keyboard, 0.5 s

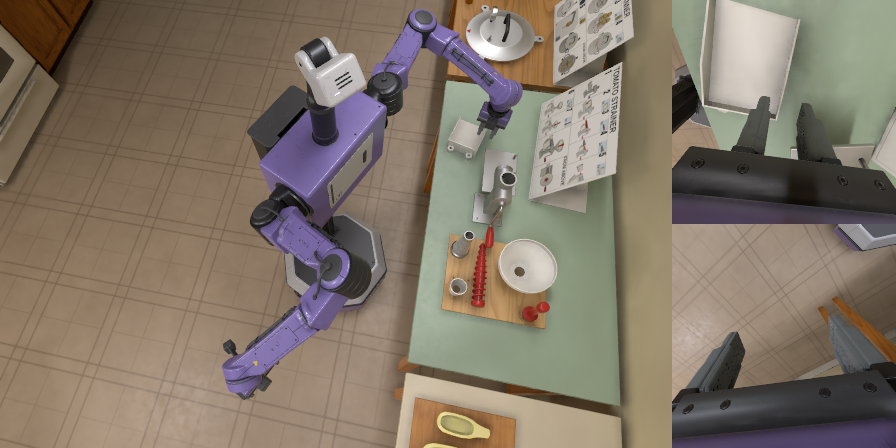R -263 1210 49, 0 100 0, 61 0 79, 94. L 461 1275 853, 0 100 1, 90 1 -43, 32. Base. Camera 1378, -5 93 38, 100 5 0

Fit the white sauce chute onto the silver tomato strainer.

L> a4 f49 s4 e1
